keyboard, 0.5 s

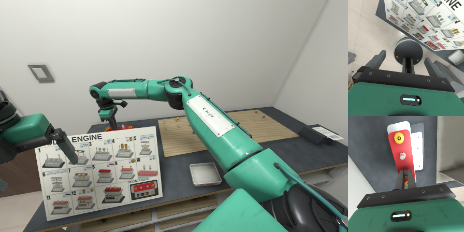R -332 405 511, 0 100 0, 12 0 -99, 10. L -293 240 147, 0 100 0, 85 0 53, 110. Base. Head -32 33. Camera 556, 0 55 84, 100 0 0

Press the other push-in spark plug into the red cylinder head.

R> a1 f2 z13
